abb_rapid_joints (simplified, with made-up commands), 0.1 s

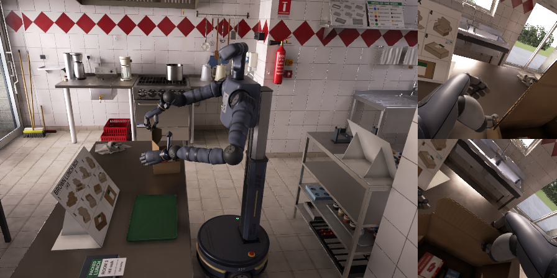R joints 67 18 -66 103 33 -97 67, 559 -7 1115, 3 0 -100, 100 2 3, 0, tips 14 41 123, 20 53 123, 2 53 125, -13 54 121, -28 54 109. L joints 30 56 -51 102 57 -17 68, 566 170 1017, 16 -82 -55, -98 -18 -3, 49, tips 15 -16 124, 21 -80 126, 4 -80 125, -13 -80 121, -27 -82 109. Torso joints 829. Base. Camera 497 1674 1740, -16 -91 -38, -99 16 3
T_ROB_R: MoveAbsJ [66.5,17.8,-66.5,103.2,32.8,-96.8,67.3], v10, fine, tool0;
T_ROB_R: g_MoveTo 0.0;
T_ROB_R: Set_thumb [14.4,40.6,122.7];
T_ROB_R: Set_index [19.9,52.8,123.1];
T_ROB_R: Set_middle [2.2,53.1,124.6];
T_ROB_R: Set_ring [-12.6,54.1,120.7];
T_ROB_R: Set_little [-28.0,54.4,109.1];
T_ROB_L: MoveAbsJ [29.7,56.2,-51.3,102.3,56.8,-16.7,67.8], v10, fine, tool0;
T_ROB_L: g_MoveTo 49.1;
T_ROB_L: Set_thumb [15.4,-15.7,124.2];
T_ROB_L: Set_index [20.9,-79.5,125.7];
T_ROB_L: Set_middle [3.7,-80.0,125.2];
T_ROB_L: Set_ring [-12.6,-80.3,121.5];
T_ROB_L: Set_little [-27.2,-82.3,109.2];
Set_torso [828.9];
Set_base [0.0,0.0,0.0];

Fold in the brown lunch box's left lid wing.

T_ROB_R: MoveAbsJ [66.5,17.8,-66.5,103.2,32.6,-97.0,67.6], v20, fine, tool0;
T_ROB_R: Set_thumb [18.2,66.3,110.3];
T_ROB_R: Set_index [19.8,43.1,118.9];
T_ROB_R: Set_middle [4.7,42.9,119.0];
T_ROB_R: Set_ring [-11.8,50.6,119.4];
T_ROB_R: Set_little [-27.1,53.3,109.3];
T_ROB_L: MoveAbsJ [29.9,56.0,-52.7,104.3,57.3,-16.9,66.5], v150, fine, tool0;
T_ROB_L: g_MoveTo 53.0;
T_ROB_L: Set_thumb [14.4,-11.7,124.2];
T_ROB_L: Set_index [20.9,-79.3,125.7];
T_ROB_L: Set_middle [3.7,-79.3,125.2];
T_ROB_L: Set_ring [-12.6,-79.8,121.5];
T_ROB_L: Set_little [-27.2,-82.1,109.2];
